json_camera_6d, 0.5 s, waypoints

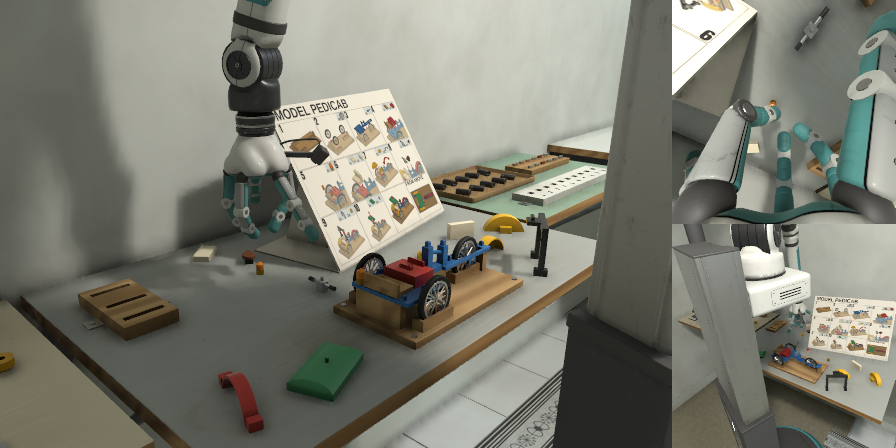R -120 4 931, 1 95 31, -87 16 -47, 24, tips 0 -20 146, 111 -36 131, 12 16 146, -11 16 146, -113 -37 129. Base. Camera 388, 0 -95 -31
{"arm": {"position": [-0.120, 0.004, 0.931], "rotation": [0.493, 0.269, -0.828, -0.870, 0.161, -0.466], "gripper": 0.024, "thumb": [0.000, -0.020, 0.146], "index": [0.111, -0.036, 0.131], "middle": [0.012, 0.016, 0.146], "ring": [-0.011, 0.016, 0.146], "little": [-0.113, -0.037, 0.129]}, "base": [0.000, 0.000, 0.000]}

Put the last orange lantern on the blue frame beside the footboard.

{"arm": {"position": [-0.127, 0.034, 0.964], "rotation": [0.500, 0.270, -0.823, -0.866, 0.157, -0.475], "gripper": 0.024, "thumb": [0.000, -0.020, 0.146], "index": [0.112, -0.037, 0.130], "middle": [0.012, 0.016, 0.146], "ring": [-0.012, 0.015, 0.147], "little": [-0.113, -0.036, 0.129]}, "base": [-0.001, 0.000, 0.000]}
